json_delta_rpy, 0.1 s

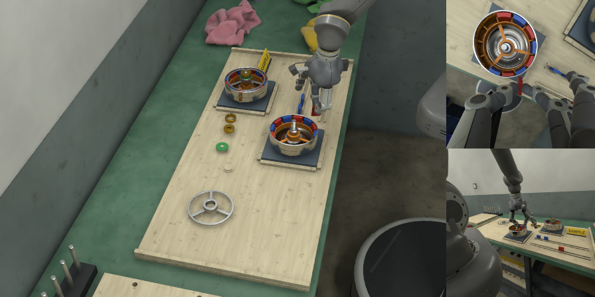R 426 207 134, 10 2 -99, 74 -67 6, 2, tips 0 -15 175, 30 95 176, 0 11 177, -30 96 176. Camera -224 1376 1174, 49 -56 -67, -78 -62 -6

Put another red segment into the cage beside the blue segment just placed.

{"arm": {"position": {"x": -8.0, "y": 22.0, "z": -0.1}, "rotation": {"roll": 0.2, "pitch": -0.3, "yaw": 8.9}, "grip": 0.00}}
